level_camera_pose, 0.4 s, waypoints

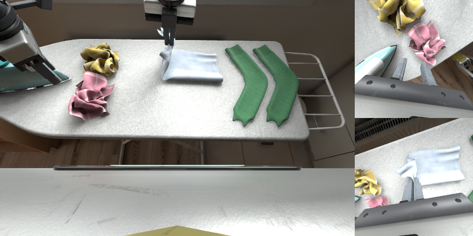R -22 343 394, -7 100 7, 100 7 -6, 3. L -309 333 270, 1 100 0, 57 -1 -82, 37. Base. Head 0 66. Camera 1325, 0 91 41, 100 0 0
R494586349493600507600507494003 L423583318501600500557499418037 B500500500 E500500

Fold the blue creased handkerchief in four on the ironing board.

R503586348484599504598516494000 E500497
